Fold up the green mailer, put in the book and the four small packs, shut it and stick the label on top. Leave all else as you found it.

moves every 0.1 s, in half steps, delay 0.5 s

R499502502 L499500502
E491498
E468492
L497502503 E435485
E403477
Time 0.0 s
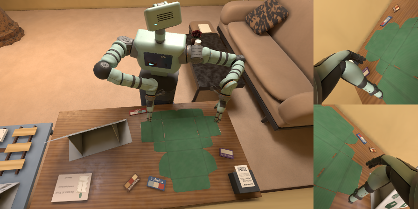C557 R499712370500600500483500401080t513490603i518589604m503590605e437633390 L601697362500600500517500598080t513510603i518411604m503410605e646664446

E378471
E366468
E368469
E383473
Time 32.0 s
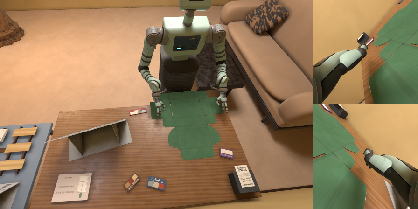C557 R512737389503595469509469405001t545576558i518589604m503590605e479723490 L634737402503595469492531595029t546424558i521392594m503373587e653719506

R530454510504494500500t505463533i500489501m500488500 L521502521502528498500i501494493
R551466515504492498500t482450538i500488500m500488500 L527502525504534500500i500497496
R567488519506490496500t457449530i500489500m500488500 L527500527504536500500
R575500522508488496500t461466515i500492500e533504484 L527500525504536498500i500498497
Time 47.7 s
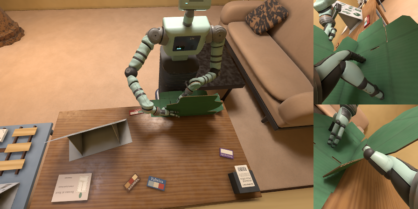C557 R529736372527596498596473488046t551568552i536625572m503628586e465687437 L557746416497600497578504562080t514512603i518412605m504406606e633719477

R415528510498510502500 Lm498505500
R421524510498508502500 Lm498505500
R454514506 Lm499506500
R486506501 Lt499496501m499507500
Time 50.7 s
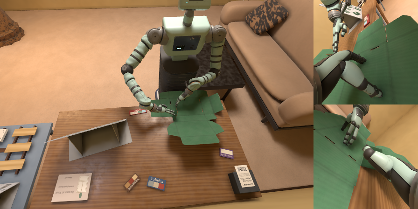C557 R527742384521598498597479490046t551568552i524624577m504629586e457688445 L558746416498600498578503563080t513509603i518414605m504411606e633719476

R417452528500506500500m494496506e428454538
R414456530500508500500m498498503e430450543 Lm500507501
R416460530500508500500
R439470523502506500500m502500499
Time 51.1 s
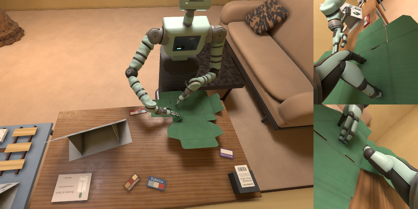C557 R527742383521598498597479490045t551568552i523621581m507631582e459689444 L558746416498600498578503562080t513509603i518414605m504411606e632719476

R473488511m501502497
hold
hold
Rm500503496 Lt500497501
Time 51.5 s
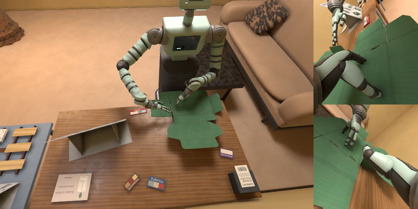C557 R509732389521598496597479484044t551568552i523621581m503628588e444680454 L558746416498600498578503562080t512509602i518414605m504411605e633719476

hold
hold
Lm500506501
Lt500496501
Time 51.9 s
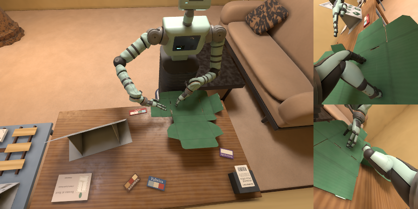C557 R505731390521598497596479483043t551568552i523621581m503627588e442678456 L557746416498600498578503562080t512510603i518414605m504411605e633719476

hold
Lm500505501
hold
Lt501497500
hold
hold
Lt501496501m500505501
hold
hold
hold
hold
Lm500504501
hold
Lt502496501
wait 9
Lm500503502
hold
Lm500503501
hold
hold
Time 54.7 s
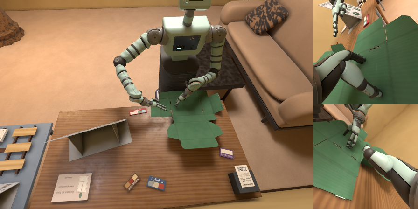C557 R505730390521598497596479483044t551568552i523621581m503628587e442678456 L558746416498600498578503562080t513509603i518412605m503411605e633719476

Lt502497501
hold
R485504515500506500500 L500498502502496500500t501487503i500506501m500506500
R456510542500514500500 L496470500502490502500t500482502i500511501m500511500
R439514561500518500500 L490454496502484506500i500510500m500511500e487496487
R432516569500520500500 L484466495501478510500i500506499m500511500e491492484
R436516569500520500500 L482484493501474510500t500499500i500506499m500510500e493492482
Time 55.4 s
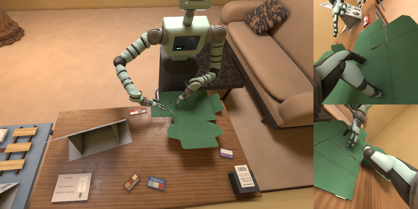C557 R505731390521598496596479482044t551568552i523621581m503628587e442678456 L558746416498600498578503562080t513508603i518413605m504411605e633719476

R442518569500520500500 L482492491503472510500t500499500i500503500m500505500e491494484
R450522574500520500500 L481498489503472510500i500504500m500504500e489494485
R462526582500518500500 L478498491501472512500t500495500i500503500e489494485
R474528587500518500500 L478498493501472512500t501478496i500515498m500509498e485496487
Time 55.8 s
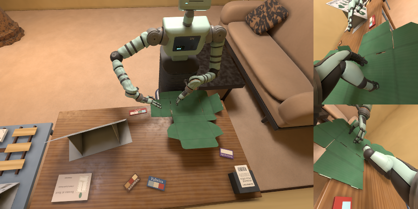C557 R491733403520598493593479469044t551568552i523621581m503628587e433673471 L554738415493600499568505573054t513491605i517425606m504425606e630719474

R481528589502518500500 L474500493503472512500t500499500i500501500m500502500e479496485
R485530589502518500500 L468500492503472512500t500506500m500498500e473494483
R487534589500518500500 L462504492503474512500e467492484
R492546578500518500500 L454508492505474512500e456494490
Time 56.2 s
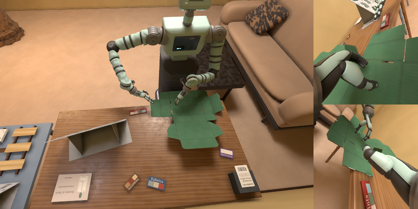C557 R481737418519598490588479457044t551568552i523621581m503628587e427665488 L550737413486599499553508585048t513491605i517429606m504430606e629718472

R499566558500520500500 L448508493505474514500e444500499
R508580534500518500500 L446516495505476514500e442502507
R518584509500516500500 L448524495503478512500e454494496
R533566480502514502500 L460532498502484508500e477486481
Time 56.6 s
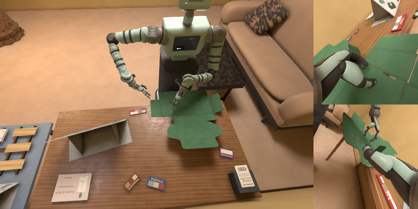C557 R477744437517598488580479444044t551568552i523621581m503628587e426662506 L542737411477597499533509594045t513489605i517431606m504431605e623717469

R551534448502510502500 L482542499502492504500e499486476
R543510448500506500500 L498536500e509490482
R517500477m500501498 L502518500500500502500e506494492
L502516502t499499500
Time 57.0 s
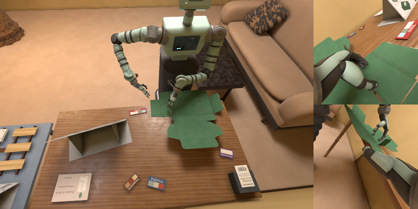C557 R479760445516598485571478434044t551568552i523621581m503628587e431675514 L530740409468595498513507599048t513491605i517430606m504430605e612716468

R500502502500500500500 Lt498499500
R500502500 Lt497499500m499501500
Lt497500500
hold
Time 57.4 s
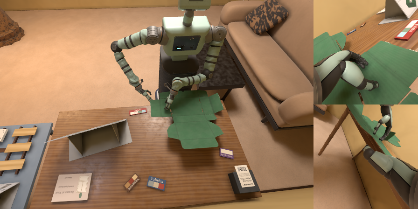C557 R486764437515598485568479430044t551568552i523621581m503628587e430677499 L528745409466594498510506599049t515492604i517430606m504430605e612714465

hold
R500502500 Lt497499501
Lt496499501m500502501
hold
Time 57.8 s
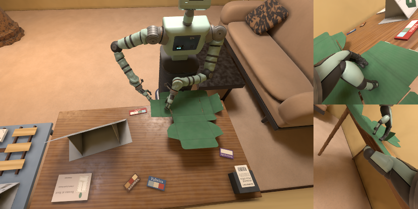C557 R486764437515598485568479430043t551568552i523621581m503627588e430677498 L527745409466594498510506599049t514491604i517430606m503429605e612714464

Lt496499500
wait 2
R504476498 Lt495499500
R506450492500496500500
R505444482500488500500
R503446472500482500500m500507491 Lt495499499m500502500
R506454462500476500500
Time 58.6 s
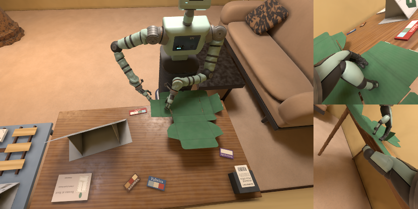C557 R486764437515598485568479430043t551568552i523621581m503627588e430677498 L527745409466594498510506599049t514492605i517430606m503430605e612714464

R512460457500470500500i497503496m500504494
R518466453500470498500i496506493m500499501e502488462 Lt494500500
R522470455500470498500i496506492m500498502e504494458
R530474457500468500500i499506492m501495505e508506456
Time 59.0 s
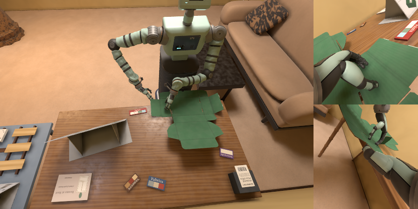C557 R487754434515598486572479434042t551568552i524619583m504627588e427665492 L527745409466594498510506599048t514491605i517430606m503430605e612714464

R538480460500470500500i502505493m500497503
R546486462500472500500i506503496m500499501
R545496474500476500500i509500500m500501499
R502506506500494500500i509496505 Lt493500500
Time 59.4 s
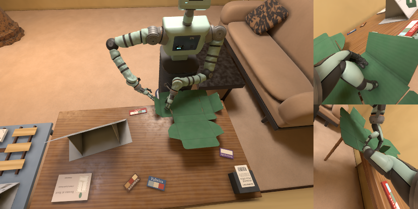C557 R489745425518598490585479451045t551568552i520620581m503631583e427664483 L527745409466594497509506599048t513491604i517430606m503430605e612714465

R452512542500512500500i502495506m500502498
R437516563500518500500i496494507
R440518571500518500500i491496504m500501500 Lm500500501
R446520573500516500500i489497502
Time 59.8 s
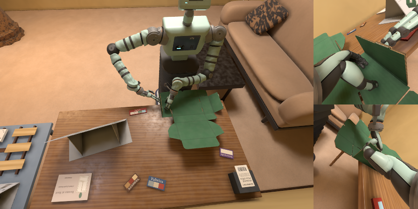C557 R499741416520598494594479474045t551568552i524625576m504627587e431669473 L527745409466594498510506599048t513491604i517430606m503431605e612714465

R453520568500514500500i497501499m500499501
R472512543500510502500i502503497
R491506514i505503497
Ri503502498 L504516500t493501500
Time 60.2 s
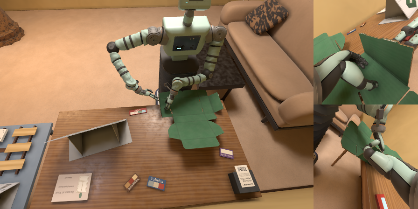C557 R489743426520598493591479465043t551568552i525618583m504629585e427664487 L527745409466594498510506599047t513490605i517430606m503431605e612714465

hold
Lt493502500
hold
Lt493502499
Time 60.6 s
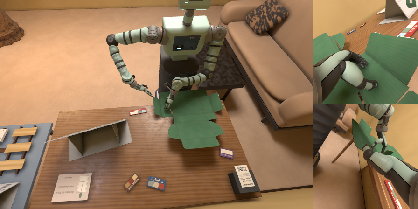C557 R480746438519598490588479457043t551568552i520619583m504628586e426662497 L527745409466594497509506599047t513490605i517430606m503430606e612714465

R502504498 Lm500500499
hold
Lm500499500
Lt493502500
Lt493503500
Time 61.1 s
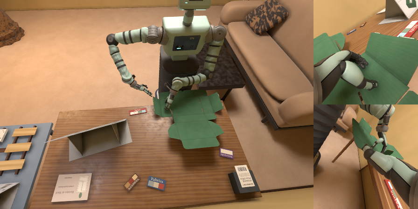C557 R480746437518598491588479457044t551568552i522621581m504628586e426662497 L527745409466594498509506599047t513490605i517430606m503431606e612714465

R505514514498498498500 L510502503496504496500t492509499i500495499m500493500
R510534537498496494500 L520478503496512492500t492517499i500489500m500486500
R516548549497498490500 L532466504495520488500t494522497i500484500m500483500
R520554549495498490500 L540476504495526484500t504515498i500486499m500486500
R522558545494498492500 L544490506497528482500t507506500
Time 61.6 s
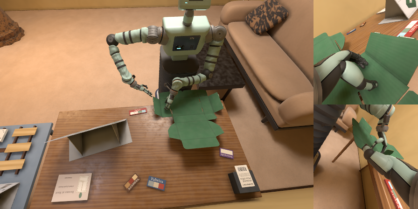C557 R480746437518598491588479457044t551568552i522621581m504628586e426662497 L527745409466594498510506599047t513490604i517430606m504430605e612714465

R524562537495498490500 L546496506497528482500i500497499e545480474
R529562527497498490500 L546498504497528482500t503499501e547476472
R535560520496500492500 L544498504497528482500
R547546514496500494500 L546500502497530482500
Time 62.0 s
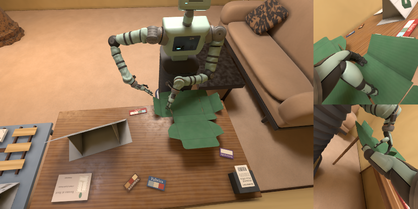C557 R483754445524596489587473459044t551568552i522621581m504628586e429673507 L532740409472596499521507598080t505508603i518416605m503415605e618713462

R564524507498498498500 L550500501497530484500
R572508504500498500500 L554500497499530486500
R576502500500498500500e501510474 L561502487499532490500
R576502498500498500500e500510464 L567504479498534494500
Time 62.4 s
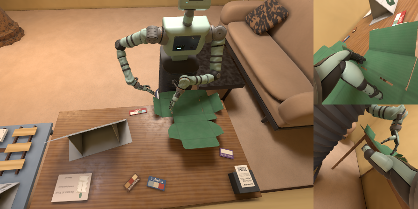C557 R489768452532594486585465461044t551568552i522621581m504628586e437688515 L543739410486599501542505591080t512511603i518411604m503410605e629708457

R574500498500498500500 L571506476500534498500
R576500500500496500500 L571512474502534500500
R576500500 L570516471502532500500
R576500500500498500500 L555528477500524500500
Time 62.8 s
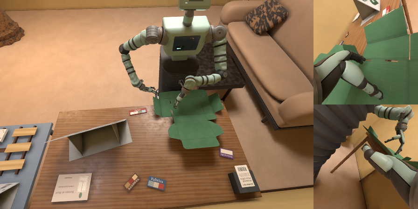C557 R503772453534593485585462463044t551568552i522621581m504628586e441694512 L554738409498600500563501578080t512511603i518411604m503410605e641702454

R576500500500496498500 L531544490500512500500
R554500499 L510540499500504500500
R522500501 L502520502
hold
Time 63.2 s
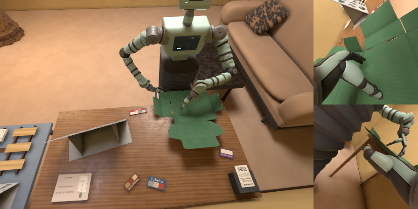C557 R520772452534593486586463465044t551568552i522621581m504628586e442698502 L570740404500600500581500559080t512511603i518411604m503410605e654693452

Lt501500500m500501501
Lm500502501
Lm500502502
Lt501499500
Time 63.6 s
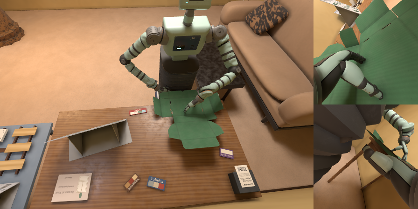C557 R534772452535593486586462466044t551568552i522621581m504628586e443699486 L575746401499600499586502551080t512511603i518411604m503409604e655694454

R496504500 Lm500502502
hold
R498504500
Lm500503502
hold
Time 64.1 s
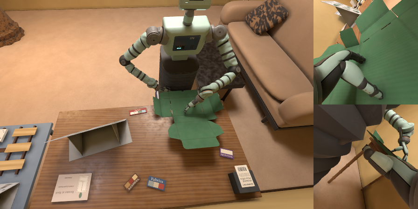C557 R534772452535593486586462466044t551568552i522621581m504628586e443699486 L575746401498600498586502552080t512511603i518411604m503409604e656694454

hold
R500474500502500504500e483450407 Lt501499500
R498444500503500510500e477414359
R490438495505498512500 Lt501499500m501504501
R494438492503496510500m500501499 Lt501498500
R497438484504494508500 Lt500497500
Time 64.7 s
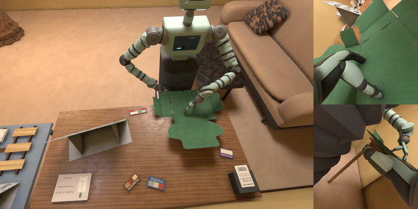C557 R534772452535593486586462466044t551568552i522621581m504628586e443699487 L575746401498600498586503552080t513511603i518411604m503409605e656694454

R499438474504492506500m499503497 Lt500496501
R502444462502490504500m499503496 Lt501494501
R503452450502490504500m498503496
R505462442502490504500m497504494e521428441 Lm500504501
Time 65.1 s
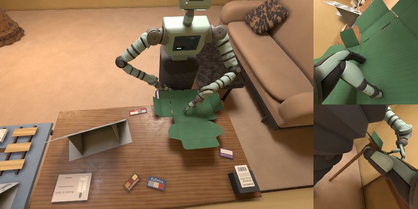C557 R533760452529595488589468466044t551568552i522621581m504628587e440683463 L575746401498600499586502552080t514511603i518411604m504410605e655694454

R505472436502492504500m494506491e529430439 L502520504
R508486430502492504500m490506491e531444447 Lt501496501
R508498428502492504500m485506491e532460456 Lm502506502
R506514430502494506500m483506491 Lm503506502
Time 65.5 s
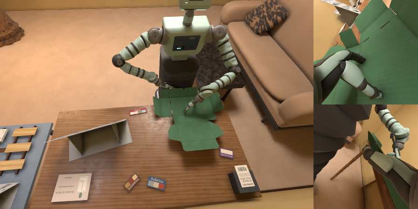C557 R533747444525597492592474472043t551568552i522621581m506627588e441668451 L575745401500600499586500552080t513510602i518411604m503409605e655693453

R503522442502496504500m482505490 Lt500498500m503507502
R500504494502504500500m485504490 Lm503508502
R496486546500510498500m493505490 Lm503508502
R485488567498504498500m504505491 Lm503508502
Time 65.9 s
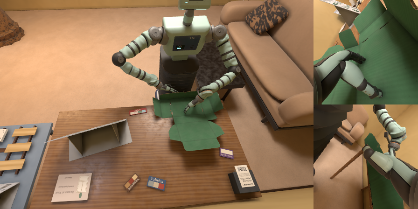C557 R533743432522597494595477479044t551568552i522621581m507628588e448658439 L575746401500600499586501552080t513509603i518411604m501408604e655694454

R471500567500494498500m516504494 Lm504509502
R459510558502484500500m518499502
R454514546502478504500m518495506 Lm504510502
R471510525502484504500m504495507 Lt499498500
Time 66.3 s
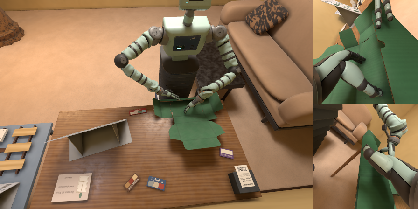C557 R534744427521598496596479480046t551568552i522621581m492633578e449657438 L575746401499600498585502552080t514508603i518411604m502408605e656694454

R492504508m495496505 Lt498498500m504511502
Rm492499502
Rm494501499 Lm503511503
Rm497501498 Lm503512503
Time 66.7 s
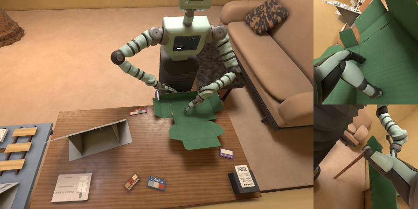C557 R527744440522598497597478487047t551568552i522621581m508635577e441657447 L576746401499600498585502552080t514508603i518411604m503408605e656694454

hold
R502502500
Lm503512502
R502502502
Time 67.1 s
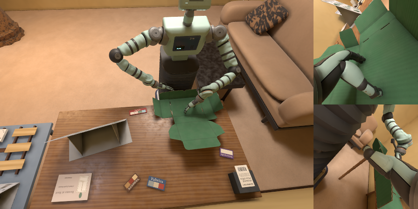C557 R524744442520598498598480492044t551568552i522620581m505629586e441656448 L575746400499600498585502552080t514508602i518411604m504409605e656694454

hold
hold
Lm503513502
hold
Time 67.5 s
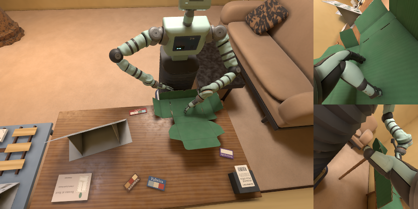C557 R524744442520598498598480492043t551568552i522620581m504627588e441656447 L575746400498600498585502552080t513507602i518411604m504409605e656694454

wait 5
Lm503513501
hold
Lm502513501
hold
Lm501512502
hold
hold
Lm501511502
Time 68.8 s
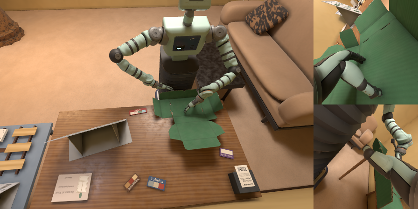C557 R524744443520598498598479492043t551568552i522620581m504628588e441656447 L575746401498600498586502552080t512507602i518411604m504411605e656694454

hold
Lm501511503
hold
Lm501510503
hold
Lt500499501
Lm500509502
Lt501499500
Lm500509501
hold
Lm501508501
hold
Lt502500501
Lm500508502
Lm500507502
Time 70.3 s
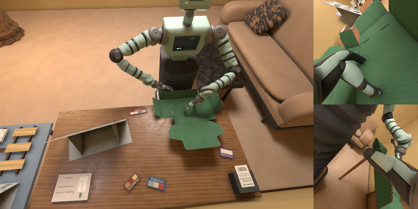C557 R524744443520598498598479492044t551568552i522620581m504628587e441656447 L575746401498600498586502552080t513506602i518411604m504411605e656694454

hold
R502502500
hold
Lm500506501
Lt502500500
hold
Lt503500500
Lm501505502
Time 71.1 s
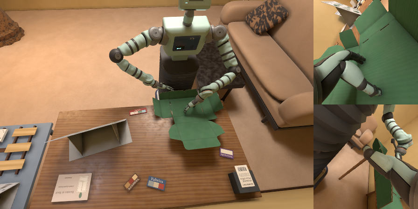C557 R524744442520598498598479492044t551568552i522620581m504628587e441656447 L575746401499600498586502551080t513506603i518411604m503411605e656694454

hold
hold
Lt503500500
Lm500505502
hold
hold
hold
Lm500504501
hold
hold
hold
Lt502499500
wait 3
Lm500504502
hold
hold
R500502500m500501499
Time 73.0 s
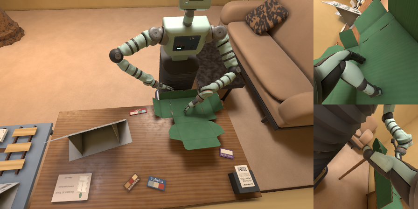C557 R524744442520598498598480492044t551568552i522620581m504629586e441656447 L575746401499600498586502551080t514506603i518411604m504411605e656694454

R498502500
R466506494500502502500
R426512488500506504500m499500500 Lm500503501
R405516485502510506500
R401514483502510508500m500499500
R428504468500506508500
R462490450500500504500
R495480440500496502500
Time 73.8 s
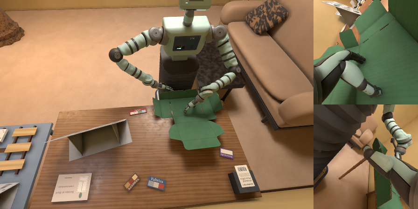C557 R516745441519598498598481490044t551568552i522620581m504630585e436657456 L575746401498600498586502551080t514506603i518411604m504411605e656694454

R517476437500496502500m499501499e514484463
R535478444500494500500m498502499e520490453
R548480454500494500500m496501500 Lt501499500
R559484473m495501499
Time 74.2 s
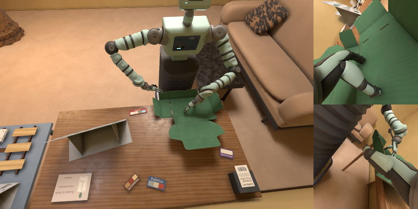C557 R501746436514599498598486485044t551568552i522620581m504628586e431655466 L575746401499600498586502552080t514506603i518411604m503411605e656694454

R567488491m495501498
R567494515m497502496
R562502537m501504495
R554512551m503502498
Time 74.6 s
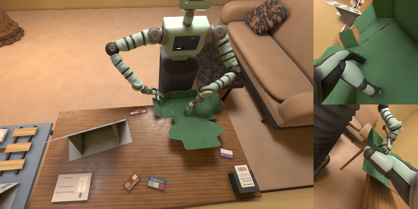C557 R505741423514599499598486490044t551568552i522620581m505628586e435654456 L575746401499600498586502551080t514506603i518411604m503411605e656694454

R541520554500498498500i501501499m504500501e572448420 Lt500499501
R513510525i502501499m502498503e525474471
R481496485500500502500i503501499m501498502e453526552 Lm500502502
R462488464i503500500e434544579
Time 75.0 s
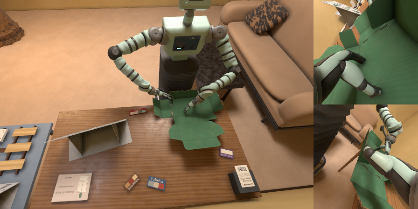C557 R519739423514599499599486490044t551568552i522620582m500629585e442652446 L575746401499600498586502551080t514506603i518411604m503411605e656694454

R446490463i502498501
R425504470i500498502
R418516494500504498500i498499501
R426526530498512496500
